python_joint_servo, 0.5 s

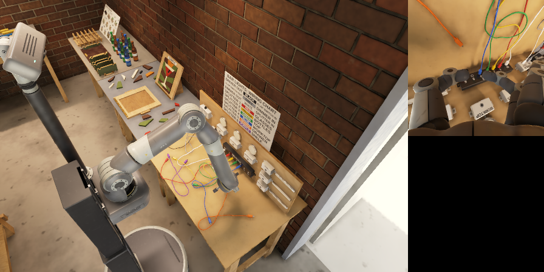R joints 5 59 -23 108 -65 -60 1, 620 -93 970, 43 42 -80, -8 90 43, 26, tips 0 -26 158, 30 120 161, 0 24 160, -30 120 161. Torso joints 987. Base. Camera 19 -713 2280, 38 56 -74, 83 -56 0
arm.servo_j([0.090, 1.031, -0.406, 1.890, -1.132, -1.040, 0.018])
arm.gripper.move(0.026)
arm.move_thumb(0.000, -0.026, 0.158)
arm.move_index(0.030, 0.120, 0.161)
arm.move_middle(0.000, 0.024, 0.160)
arm.move_ring(-0.030, 0.120, 0.161)
torso.move(0.987)
base.move(0.000, 0.000, 0.000)

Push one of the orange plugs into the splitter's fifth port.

arm.servo_j([0.021, 1.131, -0.467, 1.809, -1.175, -1.010, -0.224])
arm.gripper.move(0.024)
arm.move_thumb(0.000, -0.025, 0.158)
arm.move_index(0.030, 0.125, 0.156)
arm.move_middle(0.000, 0.023, 0.160)
arm.move_ring(-0.030, 0.125, 0.156)
